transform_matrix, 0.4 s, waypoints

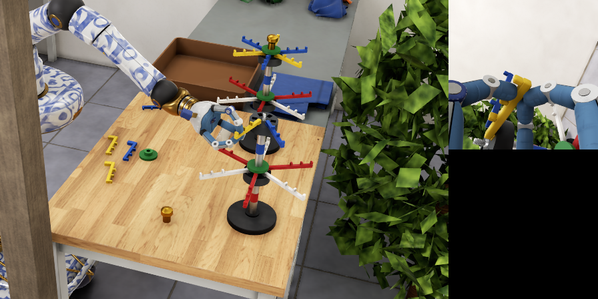R 819 -258 319, 92 -37 -8, -6 6 -100, 6, tips 0 -16 132, 5 6 130, -6 6 130. Base. Camera 1072 -1540 1132, -19 82 -55, 96 27 7
matrix: -0.378 -0.065 0.924 0.819 -0.925 0.062 -0.374 -0.258 -0.033 -0.996 -0.083 0.319; gripper: 0.006; thumb: 0.000 -0.016 0.132; index: 0.005 0.006 0.130; middle: -0.006 0.006 0.130
base: 0.000 0.000 0.000

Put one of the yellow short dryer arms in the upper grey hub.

matrix: -0.199 -0.066 0.978 0.835 -0.979 0.055 -0.196 -0.263 -0.041 -0.996 -0.076 0.321; gripper: 0.000; thumb: 0.000 -0.003 0.124; index: -0.006 -0.003 0.120; middle: 0.004 -0.002 0.120
